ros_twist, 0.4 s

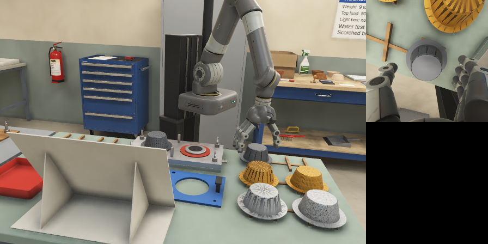R 410 -145 78, 0 0 -100, -69 -73 0, 148, tips 0 -87 176, 30 84 178, 0 84 178, -30 84 178. Base. Camera 824 -1255 549, -55 77 -32, 80 60 4

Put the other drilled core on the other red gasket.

twist: {linear: {x: 0.000, y: -0.001, z: -0.106}, angular: {x: 0.00, y: -0.01, z: 0.02}}
gripper: {position: 0.147}
thumb: {thumb_x: 0.000, thumb_y: 0.000, thumb_z: 0.000}
index: {index_x: 0.000, index_y: 0.000, index_z: 0.000}
middle: {middle_x: 0.000, middle_y: 0.000, middle_z: 0.000}
ring: {ring_x: 0.000, ring_y: 0.000, ring_z: 0.000}
cmd_vel: {linear: {x: 0.000, y: 0.000}, angular: {z: 0.000}}
